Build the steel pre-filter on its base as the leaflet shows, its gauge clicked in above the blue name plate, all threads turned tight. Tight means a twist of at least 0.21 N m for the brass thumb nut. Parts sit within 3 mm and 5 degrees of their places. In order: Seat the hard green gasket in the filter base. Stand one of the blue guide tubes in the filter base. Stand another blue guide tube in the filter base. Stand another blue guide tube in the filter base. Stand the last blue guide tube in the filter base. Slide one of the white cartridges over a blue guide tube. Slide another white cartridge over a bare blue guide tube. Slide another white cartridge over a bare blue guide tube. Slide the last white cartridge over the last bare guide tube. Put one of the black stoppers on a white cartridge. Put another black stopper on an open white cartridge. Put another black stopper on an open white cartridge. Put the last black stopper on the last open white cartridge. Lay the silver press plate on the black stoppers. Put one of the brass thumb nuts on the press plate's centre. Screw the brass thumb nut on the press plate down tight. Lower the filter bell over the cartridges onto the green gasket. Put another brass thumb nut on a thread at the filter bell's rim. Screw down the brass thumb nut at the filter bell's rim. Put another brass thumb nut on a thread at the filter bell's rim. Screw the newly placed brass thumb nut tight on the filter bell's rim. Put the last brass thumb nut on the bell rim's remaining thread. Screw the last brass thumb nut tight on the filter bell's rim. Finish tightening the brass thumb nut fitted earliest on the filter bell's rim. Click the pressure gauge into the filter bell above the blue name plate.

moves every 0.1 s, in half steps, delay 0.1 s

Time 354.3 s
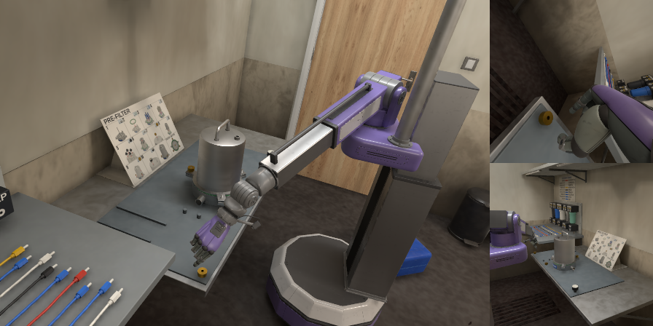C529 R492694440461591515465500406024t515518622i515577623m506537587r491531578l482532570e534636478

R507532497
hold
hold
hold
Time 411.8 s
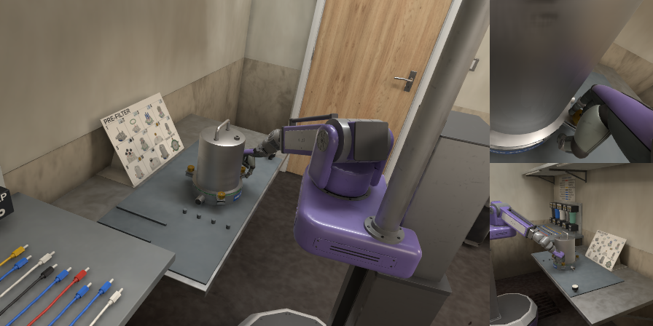C529 R520690570484598486435500576023t515518622i516577623m506536587r491532578l482533570e556629533

R518500511i499500500
R528500507i500497500
R532502507i500496500
R539502508i500494500
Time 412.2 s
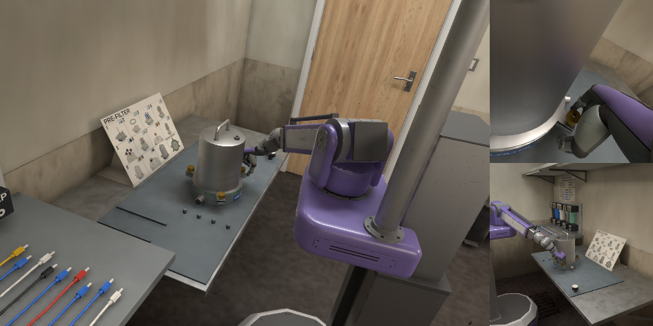C529 R522689573484598486435500576027t515518622i515583623m506536587r491532578l482533570e557630536

R545500497i500491500
R547500478i500487500
R530500469i501486500
R506502471i501487500
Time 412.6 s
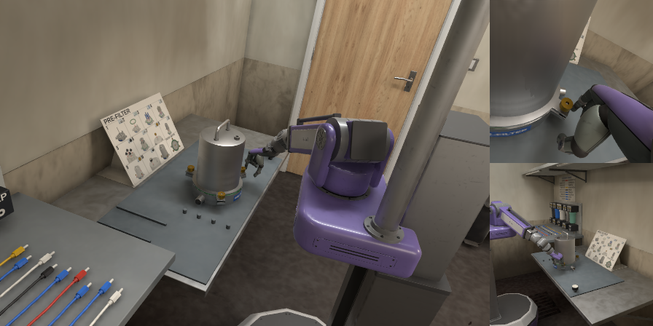C529 R531689572484598487435500576025t515518622i514579623m506536587r491532578l482533570e563630536

R486502480i500498500
R475502485i500504500
R468500488
R462500489i500505500
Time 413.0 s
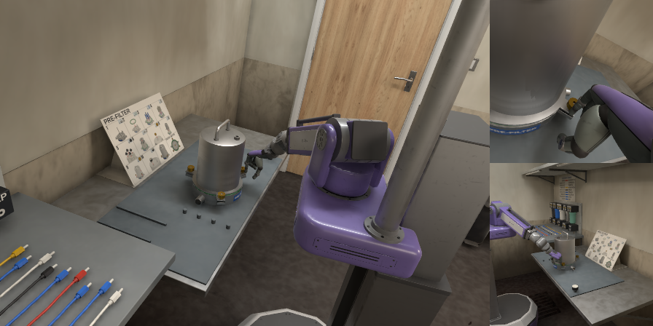C529 R528690568484598487435500576020t515518622i515571622m506536587r491532578l482533570e563629532

R457502502i500509501
R456502520i499511501
R476502529i499512500
R499500522i498509500
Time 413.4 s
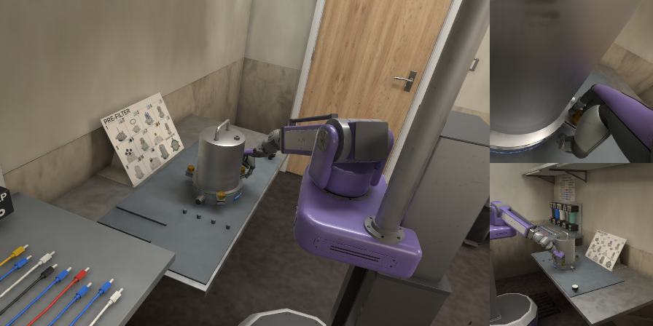C529 R520690570484598486435500576023t515518622i516577623m506536587r491532578l482533570e556630533

R519500513i499500500
R526500508i500497500
R532502507i500495500
R539502508i500494500
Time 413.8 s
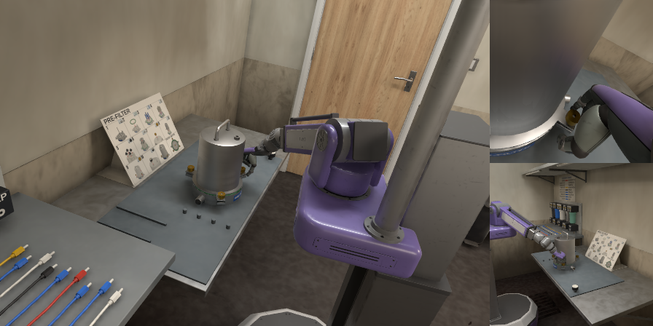C529 R522690573484598486435500576027t515518622i515583623m506536587r491532578l482533570e557630536

R545502497i500491500
R547500478i500488500
R530500469i501487500
R506500471i502488500
